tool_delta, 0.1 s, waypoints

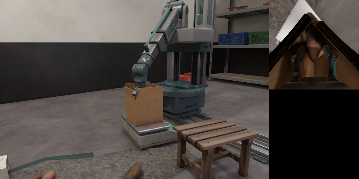R 35 352 1082, 2 100 6, -94 0 34, 59. Base. Camera 550, 0 21 98, 100 2 0

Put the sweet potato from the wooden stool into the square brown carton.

R490500337500500499500 B500501500
